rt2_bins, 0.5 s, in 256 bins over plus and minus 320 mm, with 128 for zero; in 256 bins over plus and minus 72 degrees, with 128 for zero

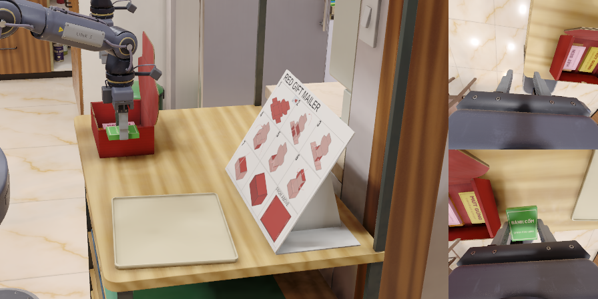R 465 -137 113, 0 0 -100, 1 -100 0, 57. L 469 293 174, 0 0 -100, 3 -100 0, 44. Base. Camera 257 -1865 816, 24 88 -40, 97 -25 3

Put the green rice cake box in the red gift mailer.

0 133 178 125 128 128 128 146 128 128 128 128 128 128 153 128 128 128
